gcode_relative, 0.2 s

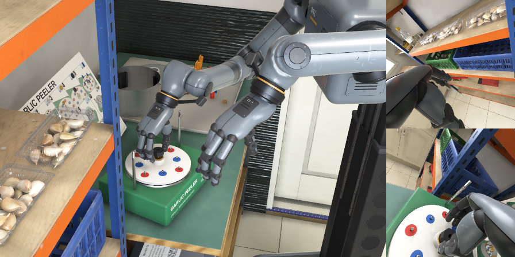R 552 48 132, 0 0 -100, 73 69 0, 42, tips 15 11 124, 26 69 125, 6 69 125, -14 42 56. L 427 430 385, 0 0 -100, -87 -50 0, 96, tips 17 13 122, 29 -106 123, 6 -107 125, -18 -107 121. Base. Camera 592 1202 958, -10 -83 -54, -99 10 3

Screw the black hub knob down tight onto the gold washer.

T1 G91 G1 X0.6 Y12.4 Z-0.7 A-0.4 B0.1 C3.5 S45.6
T1 M100 (thumb) 0.1 -4.5 -0.2
T1 M100 (index) 0.1 5.2 0.0
T1 M100 (middle) 0.0 5.2 0.1
T1 M100 (ring) 0.0 -1.3 4.5
M100 (base) -0.1 0.0 0.0
